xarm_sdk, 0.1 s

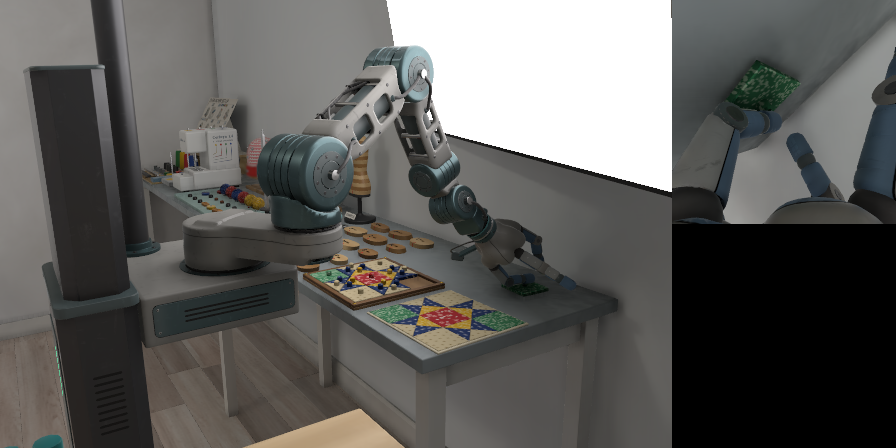R 705 -91 44, 77 -10 -63, 62 -9 78, 15, tips 0 -16 157, 124 0 138, 0 17 157, -124 0 138. Base. Camera -245 -963 465, 46 85 -24, 87 -48 -3
arm.set_servo_cartesian([704.7, -91.1, 44.0, 129.0, -0.3, 82.2])
arm.set_gripper_position(78)
arm.move_thumb(0.0, -16.3, 156.7)
arm.move_index(123.6, 0.0, 138.5)
arm.move_middle(0.0, 17.4, 157.1)
arm.move_ring(-123.9, 0.0, 138.2)
base.move(0.0, 0.0, 0.0)

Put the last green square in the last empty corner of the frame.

arm.set_servo_cartesian([680.2, -51.6, 42.9, 129.1, -0.2, 82.0])
arm.set_gripper_position(99)
arm.move_thumb(0.0, -20.2, 157.7)
arm.move_index(123.5, 0.0, 138.5)
arm.move_middle(0.0, 17.5, 157.0)
arm.move_ring(-124.3, 0.0, 138.1)
